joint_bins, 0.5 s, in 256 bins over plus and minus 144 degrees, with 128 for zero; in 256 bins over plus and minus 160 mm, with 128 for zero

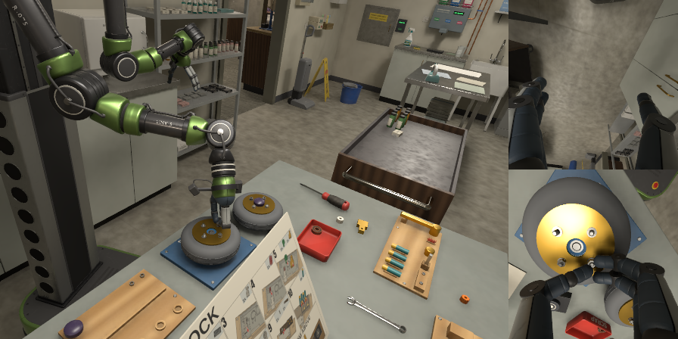R joints -11 19 67 -39 -74 -102, 603 -183 76, 0 1 -100, -50 86 1, 0, tips 0 -9 128, 12 9 131, -12 6 129. L joints 63 -8 118 -43 -111 -86, 166 550 194, 4 13 -99, -98 17 -1, 126, tips 0 75 145, 12 -74 147, -12 -74 147. Torso joints 845. Base. Camera 781 -837 648, -14 85 -50, 97 23 12

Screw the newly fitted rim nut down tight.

131 140 109 140 106 173 0 128 129 128 128 127 128 128 128 128 128 128 128 128 128 128 255 128 128 128 128 128 128 128 128 128 128 128 128 128
